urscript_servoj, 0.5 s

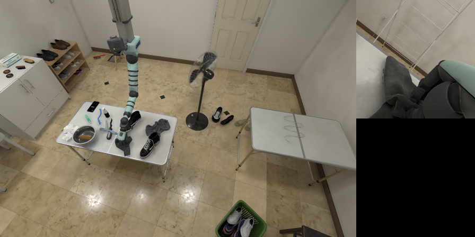R joints -3 19 67 1 -37 0, 635 44 29, 21 1 -98, 98 3 21, 4, tips 15 37 125, 21 55 126, 5 56 125, -12 43 56, -28 40 51. Torso joints 264. Base. Camera 1321 748 1563, -59 -12 -80, -22 98 1
servoj([-0.0514, 0.3381, 1.1620, 0.0192, -0.6410, 0.0063])
rq_move(245)
set_thumb([0.015, 0.037, 0.125])
set_index([0.021, 0.055, 0.126])
set_middle([0.005, 0.056, 0.125])
set_ring([-0.012, 0.043, 0.056])
set_little([-0.028, 0.040, 0.051])
set_torso([0.264])
set_base([0.000, 0.000, 0.0000])

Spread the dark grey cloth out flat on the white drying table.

servoj([0.0068, 0.4187, 1.0342, -0.0332, -0.5962, -0.0034])
rq_move(255)
set_thumb([0.019, 0.072, 0.106])
set_index([0.019, 0.035, 0.117])
set_middle([0.005, 0.040, 0.116])
set_ring([-0.012, 0.042, 0.056])
set_little([-0.027, 0.040, 0.051])
set_base([0.000, 0.000, -0.0001])
